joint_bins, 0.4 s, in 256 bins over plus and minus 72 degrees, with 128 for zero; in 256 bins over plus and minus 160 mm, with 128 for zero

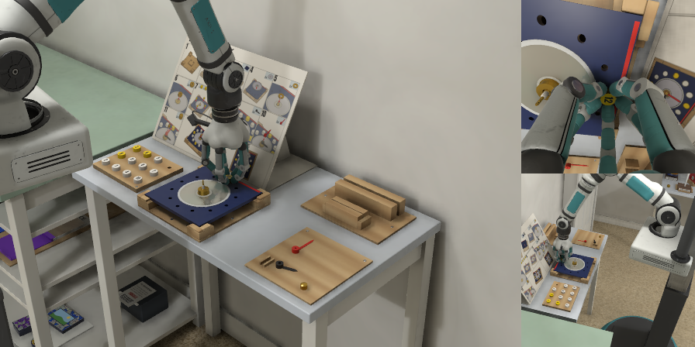R joints -10 53 103 0 24 46, 560 91 47, 0 0 -100, 81 -58 0, 18, tips 0 -17 146, 16 -5 146, 10 14 146, -10 14 146, -16 -5 146. Torso joints 787. Base. Camera -260 -1207 923, 50 71 -49, 81 -58 -1

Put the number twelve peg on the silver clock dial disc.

125 123 131 128 131 124 38 128 125 128 131 127 128 130 130 128 126 131 128 125 127 128 128 128 128 128
